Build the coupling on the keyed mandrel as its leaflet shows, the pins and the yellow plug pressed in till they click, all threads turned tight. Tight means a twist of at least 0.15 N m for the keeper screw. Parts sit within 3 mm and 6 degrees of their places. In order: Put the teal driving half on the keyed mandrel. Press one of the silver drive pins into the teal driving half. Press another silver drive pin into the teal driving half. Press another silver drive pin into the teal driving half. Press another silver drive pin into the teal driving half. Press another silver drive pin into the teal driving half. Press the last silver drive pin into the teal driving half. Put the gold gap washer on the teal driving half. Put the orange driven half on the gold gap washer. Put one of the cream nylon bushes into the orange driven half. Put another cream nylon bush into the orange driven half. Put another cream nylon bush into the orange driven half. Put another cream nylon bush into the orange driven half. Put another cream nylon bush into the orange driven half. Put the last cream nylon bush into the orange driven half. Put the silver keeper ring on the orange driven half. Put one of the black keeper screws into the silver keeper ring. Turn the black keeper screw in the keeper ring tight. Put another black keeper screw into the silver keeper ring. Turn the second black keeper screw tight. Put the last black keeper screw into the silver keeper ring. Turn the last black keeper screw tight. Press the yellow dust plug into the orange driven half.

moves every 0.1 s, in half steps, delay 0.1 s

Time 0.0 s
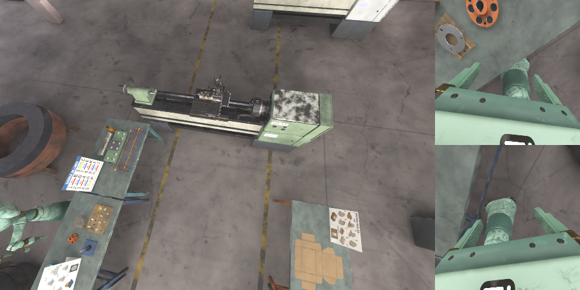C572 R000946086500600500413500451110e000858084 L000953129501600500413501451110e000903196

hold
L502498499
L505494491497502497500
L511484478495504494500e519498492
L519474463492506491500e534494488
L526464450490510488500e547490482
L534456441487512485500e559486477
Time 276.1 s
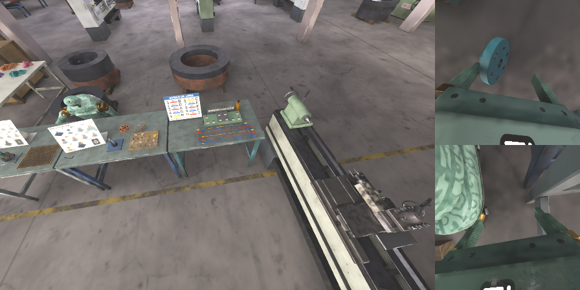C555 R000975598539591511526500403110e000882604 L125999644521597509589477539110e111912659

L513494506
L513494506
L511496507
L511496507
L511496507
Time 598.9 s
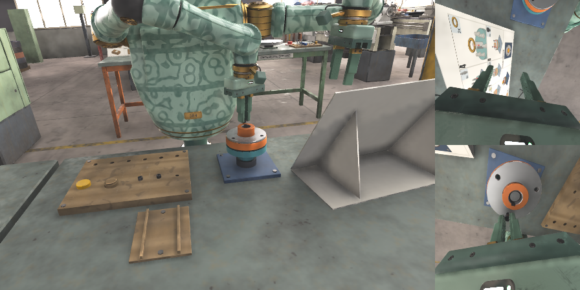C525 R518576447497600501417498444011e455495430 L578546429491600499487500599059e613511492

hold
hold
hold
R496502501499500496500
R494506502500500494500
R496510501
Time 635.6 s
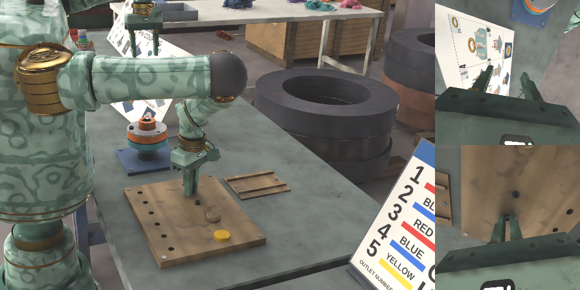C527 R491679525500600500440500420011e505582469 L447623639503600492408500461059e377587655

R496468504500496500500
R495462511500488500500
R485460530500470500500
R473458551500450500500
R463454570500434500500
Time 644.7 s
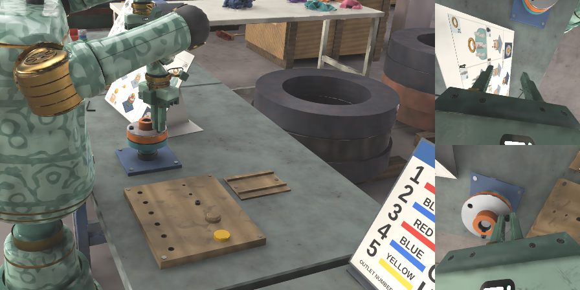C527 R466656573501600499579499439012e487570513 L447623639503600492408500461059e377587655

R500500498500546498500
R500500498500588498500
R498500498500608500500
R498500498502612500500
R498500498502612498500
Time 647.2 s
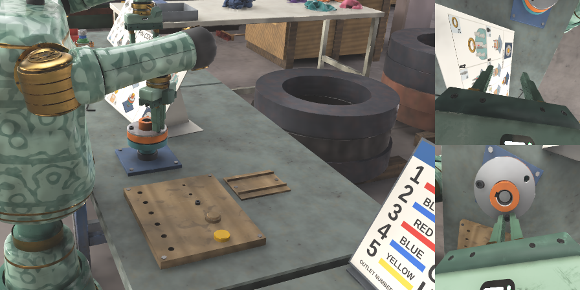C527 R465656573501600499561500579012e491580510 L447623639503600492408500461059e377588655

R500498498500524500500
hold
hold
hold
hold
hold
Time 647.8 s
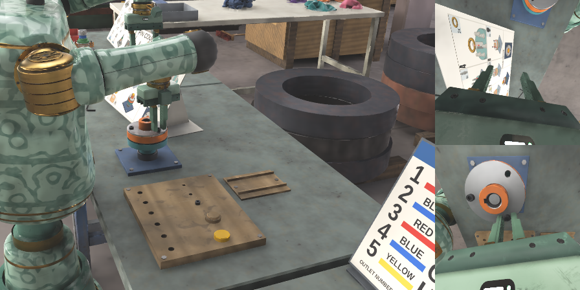C527 R466656573500600499582500558017e492581510 L447623639503600492408500461059e377588655

R498500500500454500500
R498500500500408500500
R500500498500390500500
R500500498500388500500
R500498500500388500500
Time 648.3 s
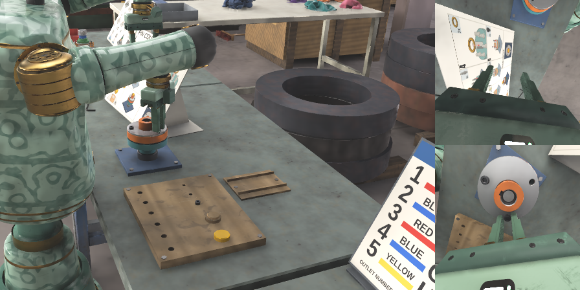C527 R465656573501600499530501595017e491579510 L447623639503600492408500461059e377588655

R500498500498388500500
R500500500498388500500
R500500498500388502500
R500498498500388502500
R500498498500390500500
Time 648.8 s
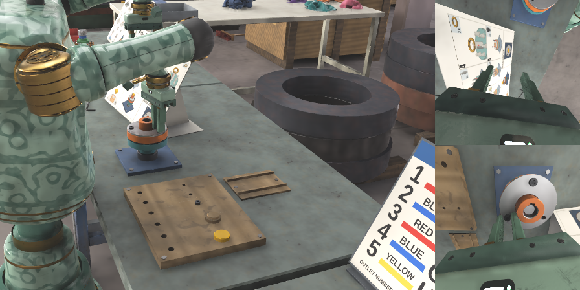C527 R466656573501600499433501574017e490576511 L447623639503600492408500461059e377588655

R498500500500388500500
R498500500498388502500
R500498500498390500500
R500498500500390500500
R500500498500388502500
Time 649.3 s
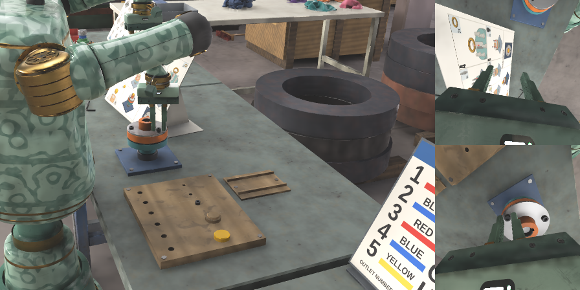C527 R466656573501600499402501480017e488573512 L447623639503600492408500461059e377588655

R500500498498388502500
R500498500498388500500
R500498500500388500500
R500500500500388502500
R500500498498390502500
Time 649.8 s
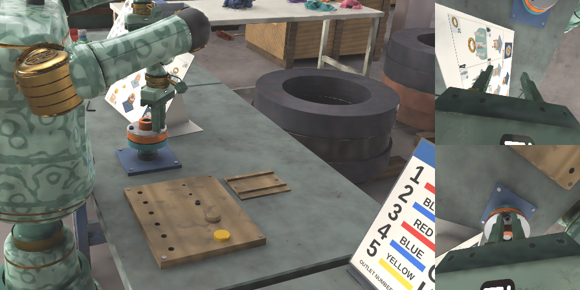C527 R466656573501600500469500405017e488571512 L447623639503600492408500461059e377588655

R498500498498390500500
R498498500500388500500
R500498500500388502500
R500500500498396502500
R500500498498436500500
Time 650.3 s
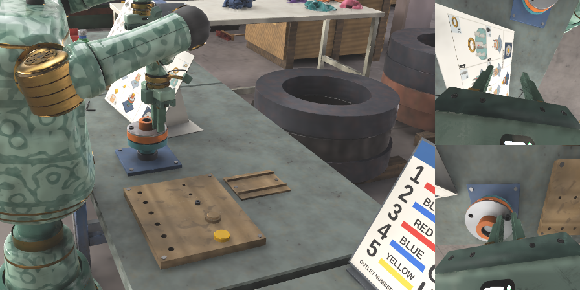C527 R466656573501600499566499425017e487570512 L447623639504600492408500461059e377588655

R500498498500478500500
hold
R500500500500500500483
hold
hold
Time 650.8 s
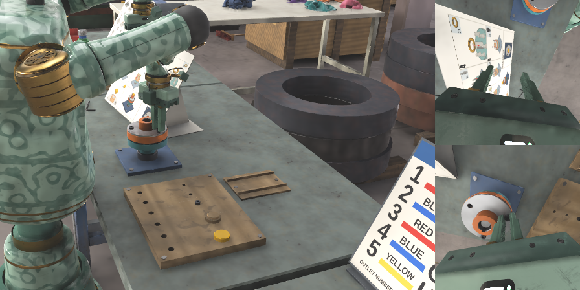C527 R466656573501600499579499439011e487570513 L447623639503600492408500461059e377588655

hold
R500500498500508500500
R500500498500546498500
R500500498500588498500
R500500500502608498500
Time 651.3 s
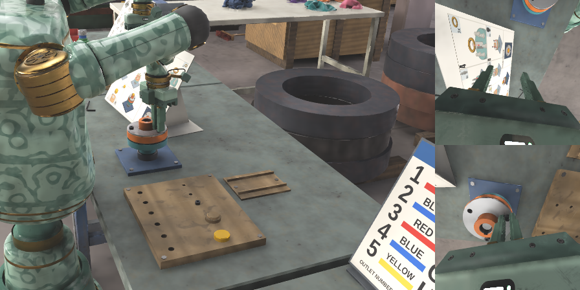C527 R466656573501600499563499422011e487570513 L447623639503600492408500461059e377588655

R500500500502610500500
R500500500502612500500
R500500500500612498500
R500500498500612498500
R500500498502610498500
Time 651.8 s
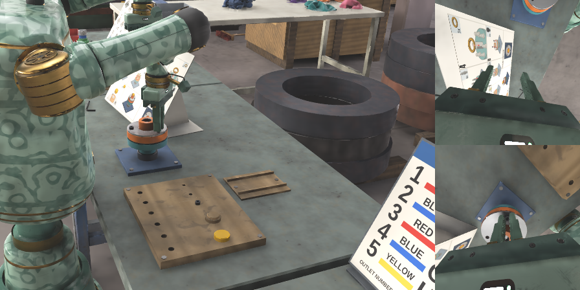C527 R466656573501600499464499407011e487571513 L447623639503600492408500461059e377588655

R500500498502612498500
R500500500502612498500
R500500500502610500500
R500500500502610500500
R500500500500612498500
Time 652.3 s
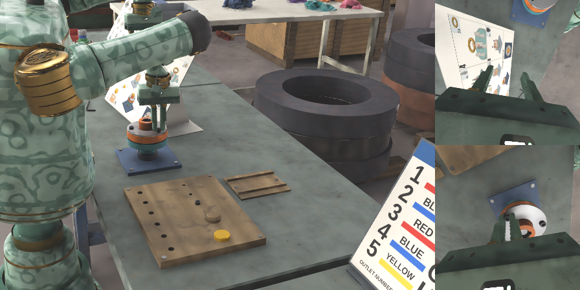C527 R466656573501600499400500494011e489573512 L447623639504600492408500461059e377588655

R500500500500612498500
R500500500502612498500
R500500500502610498500
R500500500502610500500
R500500500500612500500e507516493
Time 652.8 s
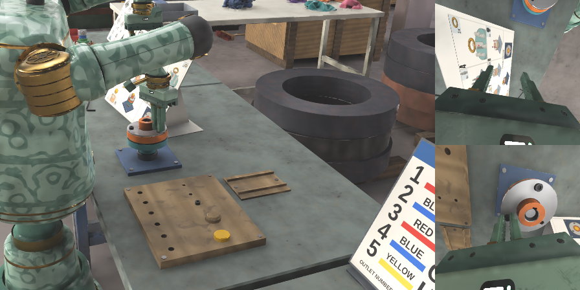C527 R466656573501600499436501577011e489574511 L447623639503600492408500461059e377588655

R500500500500612498500
R500500500500612498500
R500500500502612498500
R500500500502612500500
R500500500502610500500
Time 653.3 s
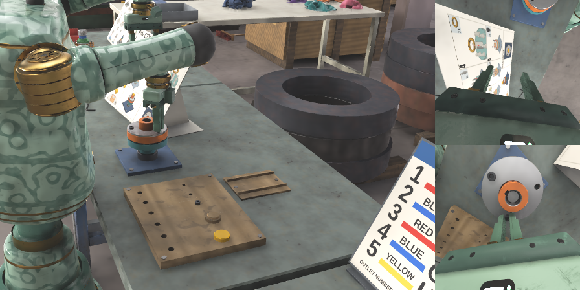C527 R466657573501600499535500594011e491578510 L447623639504600492408500461059e377588655

R500500500500602500510
R500500500500566500506
hold
hold
R498498498500492500500
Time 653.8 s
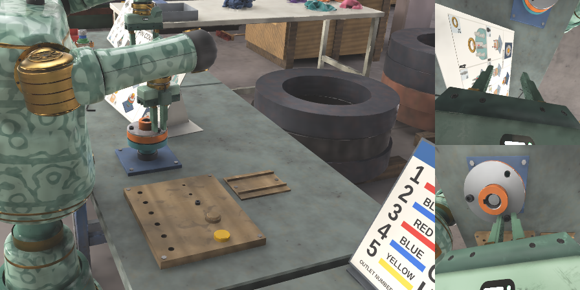C527 R466657573501600499582500558017e491581510 L447623639503600492408500461059e377588655

R498498498500454500500
R500500498500412500500
R500500500500392500500
R498498500498388502500
R500498500498388500500
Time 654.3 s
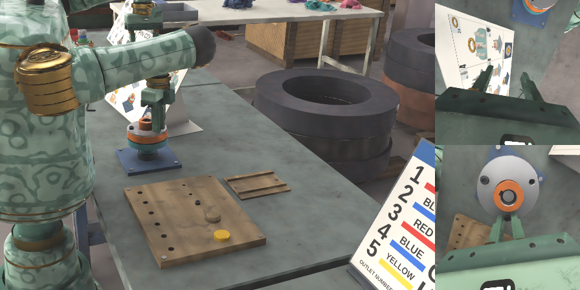C527 R466657573501600499530500595017e491579510 L447623639503600492408500461059e377588655

R500500498500388500500
R498500498500388502500
R500498500500390502500
R500498500500390500500
R500500498500388500500
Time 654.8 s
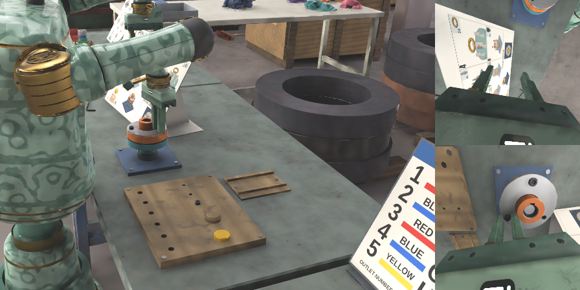C527 R466657573501600499433501574017e490575511 L447623639503600492408500461059e377588655

R498500498498388500500
R500500500498388500500
R500498500500388502500
R498498500500388502500
R500500498500390500500
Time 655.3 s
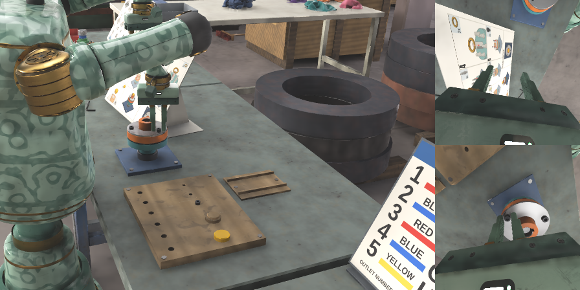C527 R465657573501600499402501479017e489573512 L447623639503600492408500461059e377588655

R500500498498390500500
R500498500498388502500
R500498500498388502500
R500500500500388500500
R498500498500388500500
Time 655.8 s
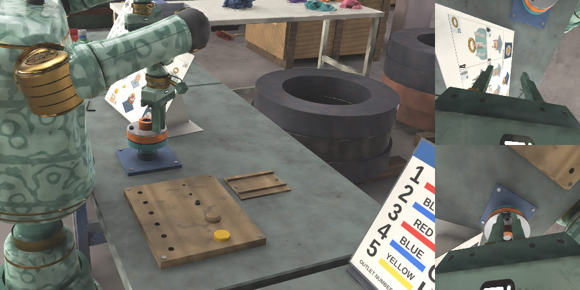C527 R466657573501600499469499405017e488571512 L447623639503600492408500461059e377588655

R498498498498390502500
R500498500498390502500
R500500500500388500500
R500500500500396500500
R500500498498434500500
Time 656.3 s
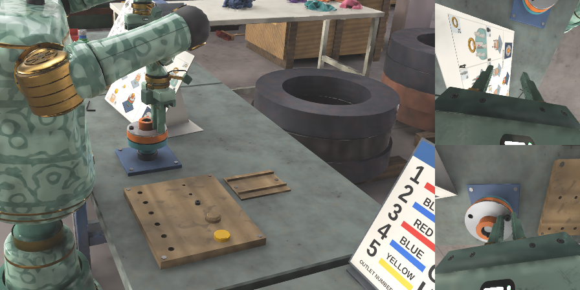C527 R465657573501600500566499425017e487570513 L447623639503600492408500461059e377588655

hold
hold
R500498500500500500483
hold
hold
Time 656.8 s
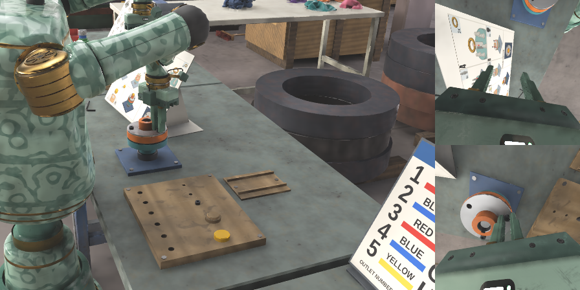C527 R466657573501600499579498439012e487570513 L447623639503600492408500461059e377588655

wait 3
R500498500502546500500
R500498500502594500500
R500498500502610500500
R500498500502610498500
R500498500502612498500
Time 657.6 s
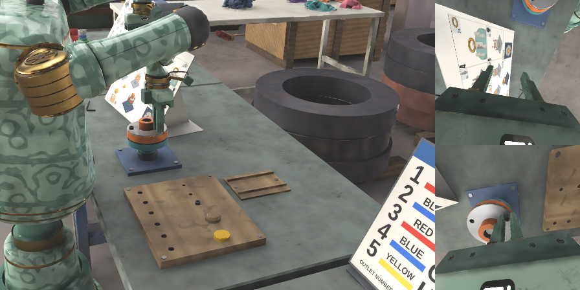C527 R465657573501600499526499404012e487570513 L447623639503600492408500461059e377588655

R500498498502612500500
R500498498502612500500
R500498498500612498500
R500498498500612498500
R500498498500610498500
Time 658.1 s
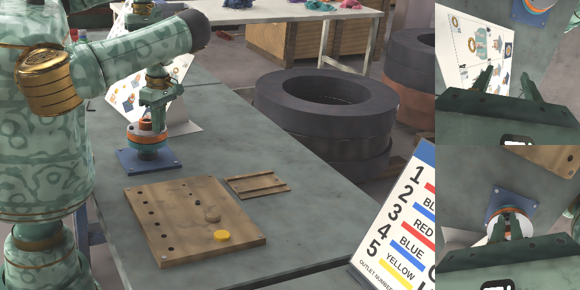C527 R466657573501600499429500429012e488572512 L447623639503600492408500461059e377588655

R500498498502610498500
R500498498502612498500
R500498498502612500500
R500498498500612500500
R500498498500612500500
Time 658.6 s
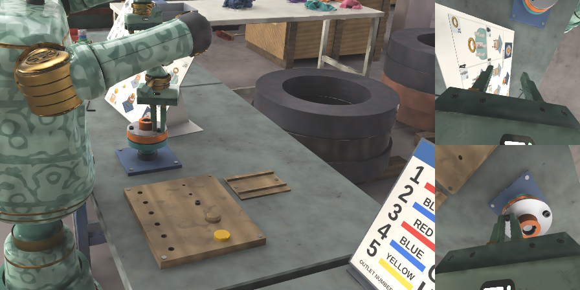C527 R466657573501600500401501515012e489573512 L447623639503600492408500461059e377588655

R500498498500612498500
R500498498500610498500
R500498498500610498500
R498498498500612500500
R498498500502612500500e507518493
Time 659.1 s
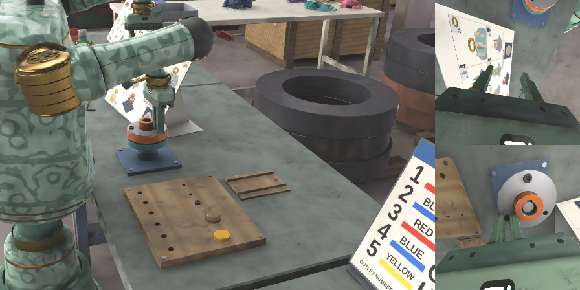C527 R466657573501600499463501593012e490576511 L447623639503600492408500461059e377588655

R498498500502612500500
R498498500500610500500
R498498500500610500500
R500498500500604500510
R500498500502566500505
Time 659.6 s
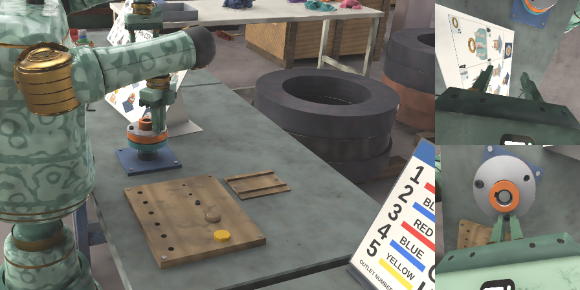C527 R466657573501600499561500579012e491580510 L447623639503600492408500461059e377587655

R500500498500516500500
R498500498500456500500
R498500498500412500500
R500498498500392500500
R500498500498388500500
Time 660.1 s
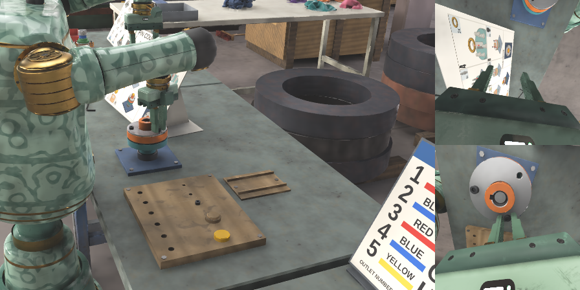C527 R466657573501600499558500581017e491580510 L447623639503600492408500461059e377587655

R500500500498388500500
R498500500500388502500
R498500498500388502500
R500498498500388500500
R500498500500390500500
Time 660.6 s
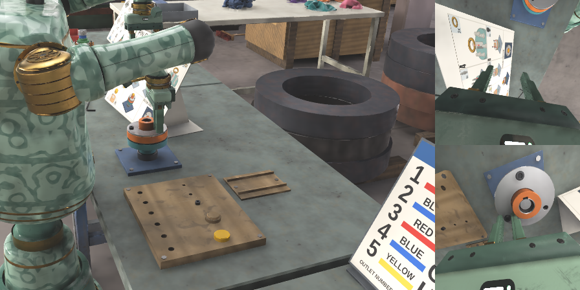C527 R465657573501600499458501591017e490576511 L447623639503600492408500461059e377587655

R500498500498390500500
R500500500498390500500
R500500498500388502500
R500498498500388502500
R500498500500388500500
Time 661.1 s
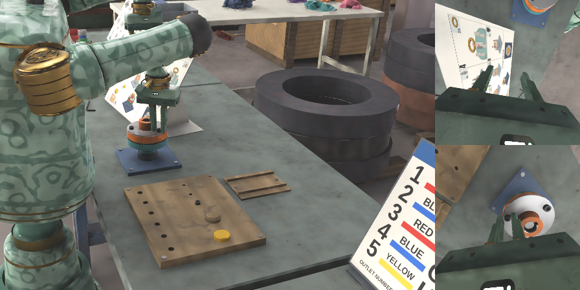C527 R466657573501600499401501510017e489573512 L447623639503600492408500461059e377587655

R498500500498390500500
R498500500498390502500
R500498500500388502500
R500498498500388500500
R500500498498388500500
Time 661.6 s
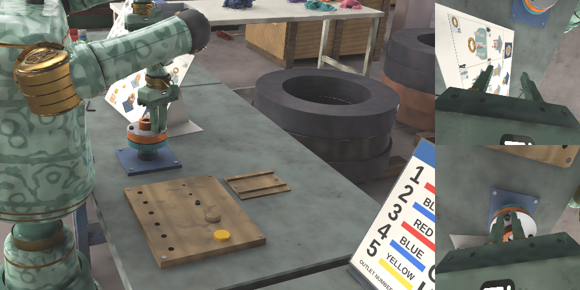C527 R466657573501600499441500419017e488572512 L447623639503600492408500461059e377587655

R498500500498388502500
R500498500500390502500
R500498498500396500500
R500500498500434500500
hold
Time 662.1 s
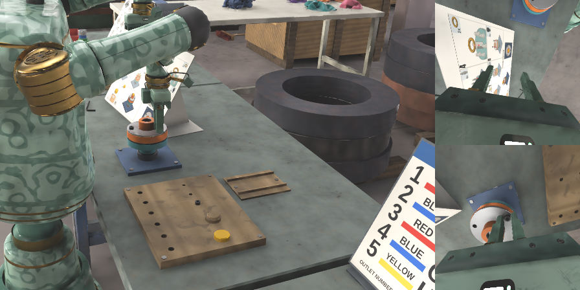C527 R466657573501600500538499407017e487570513 L447623639503600492408500461059e377587655

hold
R500498500500500500483
hold
hold
hold
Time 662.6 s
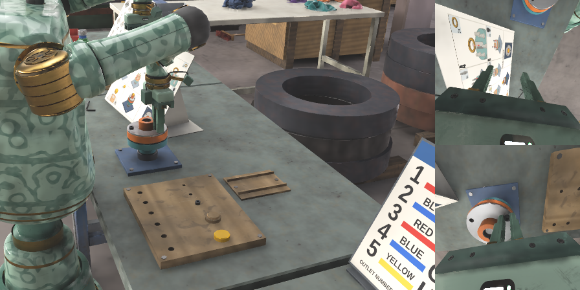C527 R466657573501600500548499412012e487570513 L447623639503600492408500461059e377587655

R500498498500508500500
R500498498500548500500
R500498498500588498500
R500498500500608498500
R500498500500610500500
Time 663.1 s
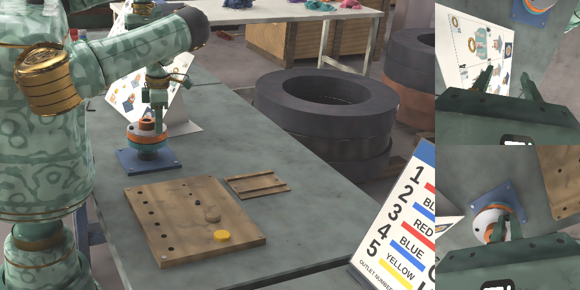C527 R466657573501600499506499400012e487570513 L447623639503600492408500461059e377587655

R500498498502612500500
R500498498502612498500
R500498498500612498500
R500500498500610498500
R500500498502610498500
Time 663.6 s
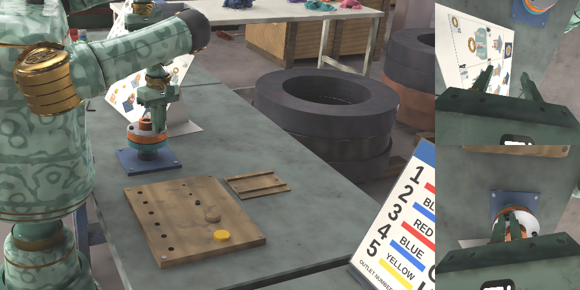C527 R466657573501600499416500445011e488572512 L447623639503600492408500461059e377587655

R500500498502612498500
R500500498500612500500
R500500498500612500500
R500500498500612498500
R500500498500610498500
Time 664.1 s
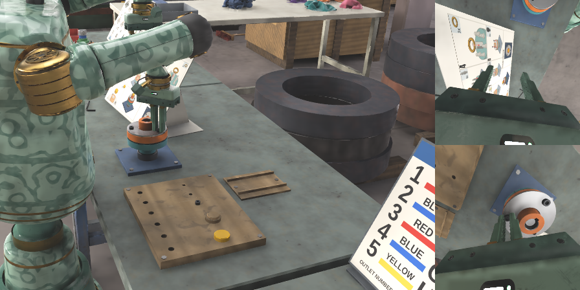C527 R466657573501600499411501545011e489574512 L447623639503600492408500461059e377587655

R500500498502610498500
R500500498502612498500
R500500498500612500500
R500500500500612500500
R500500500500610500500
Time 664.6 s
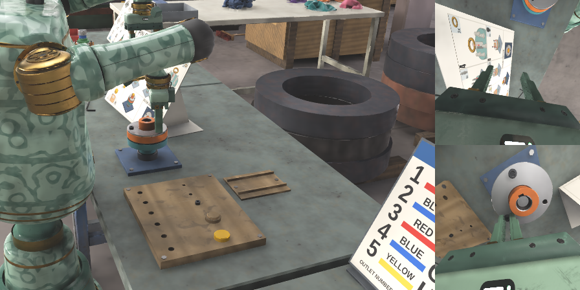C527 R466657573501600499493501600011e490576511 L447623639504600492408500461059e377587655

R500500500500610500500
R500500500502612498500
R500500500502604498510
R500500500500566500506
hold
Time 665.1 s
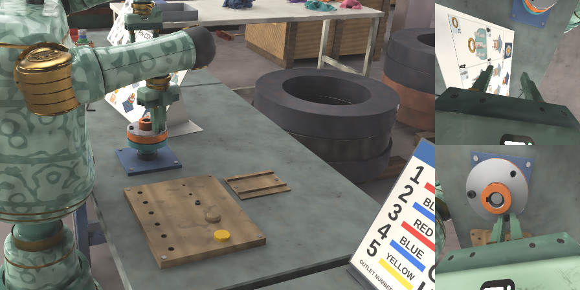C527 R466657573501600499581500559021e491580510 L447623639503600492408500461059e377587655

R498498498
R498498498
hold
hold
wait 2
R498498500500454500500
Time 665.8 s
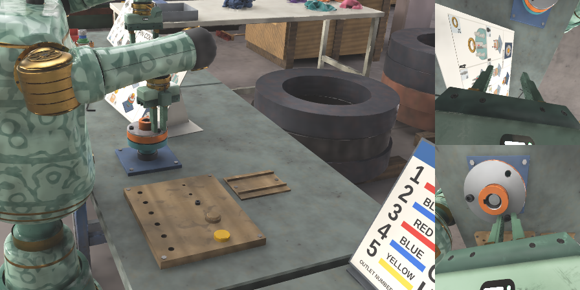C527 R466657573501600499581500558017e491580510 L447623639503600492408500461059e377587655

R500500500500408500500
R500500498500390500500
R500500498498388500500
R498498500500388502500
R498498500500390502500
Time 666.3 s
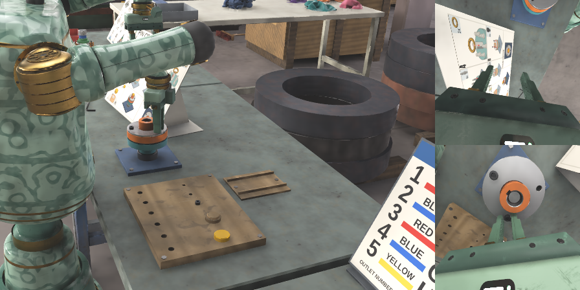C527 R466657573501600499509501600017e490577511 L447623639503600492408500461059e377587655

R500500498500390500500
R500500498498388500500
R500498500498388500500
R500498500500388500500
R500500498500388502500
